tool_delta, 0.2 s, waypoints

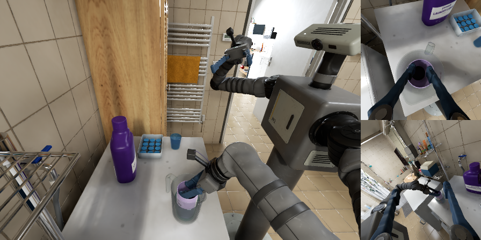R 199 127 656, -41 21 -89, -81 37 46, 124. L 49 500 374, -47 85 24, 45 0 89, 31. Camera 627, 3 50 86, 100 -5 0

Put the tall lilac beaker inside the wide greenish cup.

L500500500500500500490
